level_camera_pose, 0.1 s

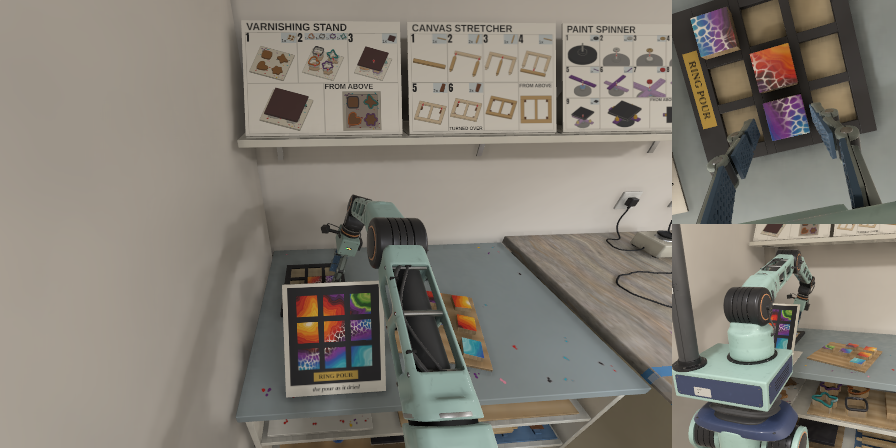R -5 642 702, -28 96 -2, -8 0 100, 67. Base. Camera 1585, 0 52 85, 100 0 0
R499661426472596498492500600067 B500500500

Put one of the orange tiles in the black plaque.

R507657424471596499495500600070
